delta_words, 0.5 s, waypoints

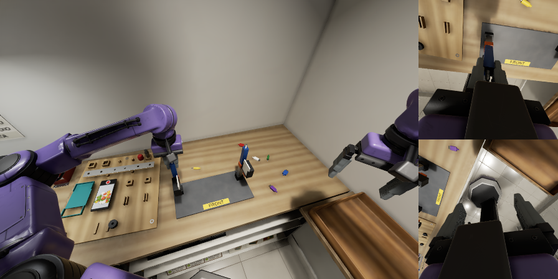R 363 326 197, 0 100 0, 84 0 -55, 94. L -139 457 350, 0 100 0, 98 0 21, 19. Base. Camera 683, 0 69 73, 100 0 0

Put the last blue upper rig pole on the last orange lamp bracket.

R right 0 L down 3 tipaway 0 close 19 B500500500
